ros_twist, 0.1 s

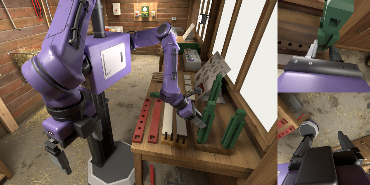R 366 -459 328, 0 0 -100, 0 -100 0, 94. L 611 -30 171, 71 22 -67, 29 -96 0, 39. Base. Camera 604 -593 638, -41 74 -53, 88 48 -2

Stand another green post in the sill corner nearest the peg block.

right_twist: {linear: {x: 0.000, y: 0.000, z: 0.000}, angular: {x: 0.00, y: 0.00, z: 0.00}}
right_gripper: {position: 0.094}
left_twist: {linear: {x: -0.007, y: 0.000, z: -0.047}, angular: {x: 0.00, y: 0.00, z: 0.00}}
left_gripper: {position: 0.029}
cmd_vel: {linear: {x: 0.000, y: 0.000}, angular: {z: 0.00}}
